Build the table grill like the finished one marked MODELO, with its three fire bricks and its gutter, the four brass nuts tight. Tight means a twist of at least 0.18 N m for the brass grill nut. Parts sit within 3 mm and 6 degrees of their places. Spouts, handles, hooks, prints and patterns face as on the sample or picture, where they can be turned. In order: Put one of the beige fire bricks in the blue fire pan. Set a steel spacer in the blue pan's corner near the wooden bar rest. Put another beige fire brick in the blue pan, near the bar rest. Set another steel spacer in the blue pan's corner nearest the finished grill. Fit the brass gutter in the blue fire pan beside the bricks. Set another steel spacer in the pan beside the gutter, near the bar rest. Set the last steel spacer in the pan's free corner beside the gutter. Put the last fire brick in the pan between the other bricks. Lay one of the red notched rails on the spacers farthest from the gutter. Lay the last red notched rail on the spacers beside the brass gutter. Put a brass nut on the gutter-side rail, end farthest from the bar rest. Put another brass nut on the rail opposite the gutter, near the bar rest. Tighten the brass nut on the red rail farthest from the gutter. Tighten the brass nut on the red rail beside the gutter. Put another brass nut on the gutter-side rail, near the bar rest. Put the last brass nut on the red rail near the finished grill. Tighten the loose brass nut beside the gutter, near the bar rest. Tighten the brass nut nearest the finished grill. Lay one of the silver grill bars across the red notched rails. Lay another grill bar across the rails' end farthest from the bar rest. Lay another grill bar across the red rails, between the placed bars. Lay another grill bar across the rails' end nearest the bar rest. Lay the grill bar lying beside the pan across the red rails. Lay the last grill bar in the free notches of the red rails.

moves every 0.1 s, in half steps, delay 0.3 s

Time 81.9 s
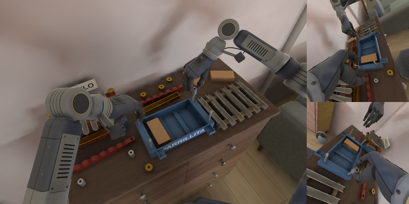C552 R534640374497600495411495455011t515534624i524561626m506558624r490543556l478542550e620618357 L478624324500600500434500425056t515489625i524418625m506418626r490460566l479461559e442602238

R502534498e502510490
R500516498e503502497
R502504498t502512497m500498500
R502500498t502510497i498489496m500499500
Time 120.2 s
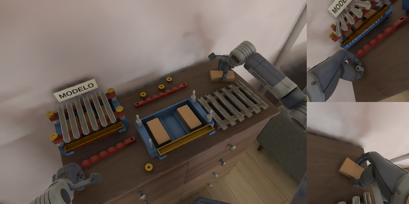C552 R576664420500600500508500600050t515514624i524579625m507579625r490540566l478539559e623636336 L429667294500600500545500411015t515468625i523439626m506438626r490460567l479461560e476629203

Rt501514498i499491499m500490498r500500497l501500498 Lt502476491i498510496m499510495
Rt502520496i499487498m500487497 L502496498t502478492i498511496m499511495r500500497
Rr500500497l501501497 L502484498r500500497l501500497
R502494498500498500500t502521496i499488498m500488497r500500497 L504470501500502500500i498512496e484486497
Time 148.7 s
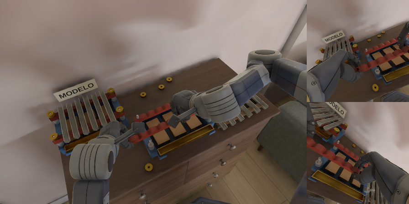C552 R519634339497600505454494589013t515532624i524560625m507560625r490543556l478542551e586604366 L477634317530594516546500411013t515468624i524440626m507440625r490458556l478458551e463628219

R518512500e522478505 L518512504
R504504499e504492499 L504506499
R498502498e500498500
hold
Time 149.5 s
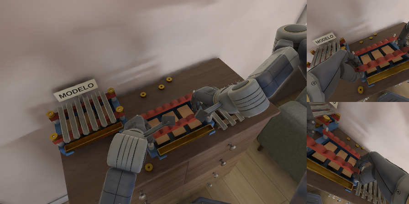C552 R534636342498600505455495589013t515532624i524560625m507560625r490543556l478542551e602590372 L492636321531594516545500411013t515468624i524440626m507440625r490458556l478458551e462630228

R500506498 L502506498
R502506498 L502506498
R502506498 L502506498
R500506498 L502506498
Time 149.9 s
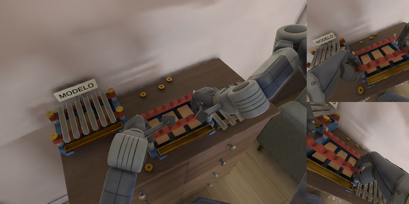C552 R534637342497600505455494589013t515532624i524560625m507560625r490543556l478542551e602591372 L492636321530594516545501411013t515468624i524440626m507440625r490458556l478458551e463631227

R500506498 L500504498
L500504498
L502502498
hold
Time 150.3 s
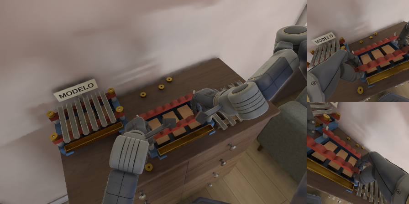C552 R534638342497600505455494589013t515532624i524560625m507560625r490543556l478542551e602592371 L492638321530594516545501411013t515468624i524440626m507440625r490458556l478458551e464631226

hold
R502510498 L502512498
R502522498 L502524498500500498500
R500526498 L502526498e514506483
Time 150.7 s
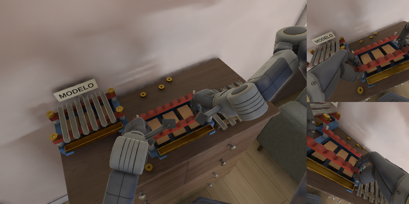C552 R534639342497600505455494589013t515532624i524560625m507560625r490543556l478542551e602592371 L492638321530594516545501411013t515468624i524440626m507440625r490458556l478458551e464632226

R500524498 L502524498e512504484
R500518498 L502520498e510504490
R500512498 L502512498e506502493
L502504498
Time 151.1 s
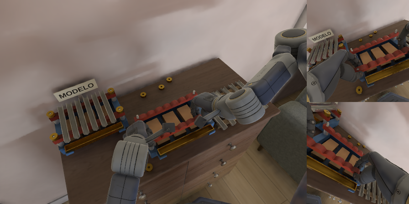C552 R534643342497600505455494589013t515532624i524560625m507560625r490543556l478542551e603594371 L492643321531594516545501411013t515468624i524440626m507440625r490458556l478458551e467633223

L502500498
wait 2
R500500498t501509498i499496499m499496499 L502502498t502491497i499505498m500504498
R500502498t501500500i500499500m500499500 Lt501500500i500501500m500501500
Rt500499500i500502500m500502500 Lt500501500i500498500m500498500
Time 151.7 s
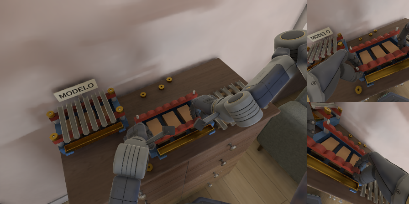C552 R534646342497600505455494589013t515532624i524560625m507560625r490543556l478542551e603595371 L492646321531594516545501411013t515468624i524440626m507440625r490458556l478458551e468633221

R502500498t500498500i500503500m501503500 Lt500502500i500497500m500497500
R502500498500500498500t500497500i500504500m500504500 L502500498500498502500t500503500i500496500m500496500
Rt500492500i500508500m500508500r500499502l500499501 Lt500507500i500491500m500492500r500501502l500501501
R502496498i500508500m500508500r500496504l501498505 L500498498500500500500t500507500i500491500m500491500r500503503l501503503
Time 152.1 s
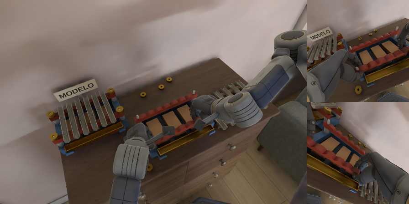C552 R534646342497600505455494589016t515530625i524561625m506561626r490543556l478542551e603595371 L492646321531594516545501411016t515470625i524440626m507440626r490458556l478458551e469633221

R502492500r500499505l500499503 L500492498r500502506l501502505
R498470508500504502500r500497505l501498506e501484504 L501476496r500501504
R493450523497510503500r500500506 L503462497500496502500r500500503l500500502
R484460554497520503500 L501458494497488505500r500500502l500499503
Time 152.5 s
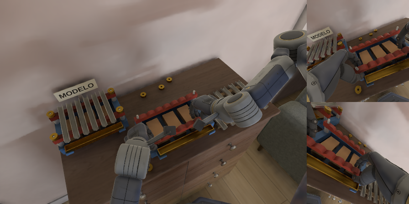C552 R534646342498600505455494589030t514524625i524569625m507569626r490542557l478541552e603595371 L492646321531594516545501411029t515476625i524431626m507432625r490459558l478460552e469634221

R476484583497526503500t501500500l500500502e518494500 L501460488494482507500r500500502
R471498594497530505500r500500502e518496502 L497474475494480509500r500500502l500500503
R471500594496530507500e508500500 L495488464494478509500r500500502
R472500592496530507500e502502500 L494500460494478509500r500500502
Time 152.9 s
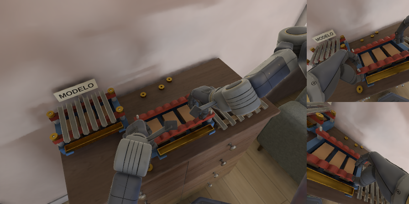C552 R532639349497600504463495593034t514522624i524571625m507571626r490540564l479539558e605592371 L492639320528594517549501413035t515478625i524429626m507428625r490460562l478461556e465633226

R472500592498530508500e492502500 L494510460494480509500
R472502592499528506500e482504500 L497522467492480509500l501500501
R472502592499528506500e473502500 L497532475490480508500
R469502594500530508500e471502500 L499538484490480508500
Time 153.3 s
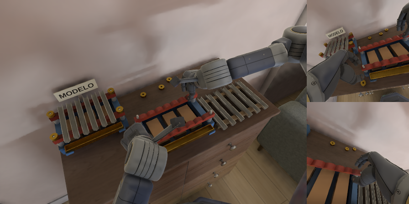C552 R526639370493600502485497599034t515522624i524571625m507571626r490540566l478539559e606592371 L490636314519597517563501422035t515478625i524429626m507428625r490460565l478461559e464632229

R469502594500530508500e461498500 L501540488492480507500
R472504592500530508500e455498498 L502540490492480507500
R473506588500528508500e454502496 L502540492490478506500
R475528578501522506500e450508493 L503542497490478506500
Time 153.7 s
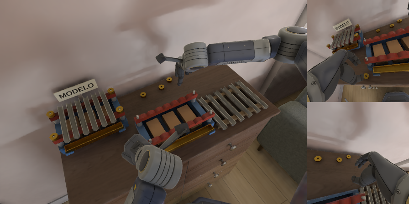C552 R519639392488599502508499600034t515522624i524571625m507571626r490540566l478539559e601592371 L489643308511599513574501433035t515478625i524429626m507428625r490460566l479461560e465633228

R480556565501516504500 L502542498490480506500
R488576538 L502542500490480506500
R495584513504502501500 L502540500491480504500
R500572500 L502532498491484502500
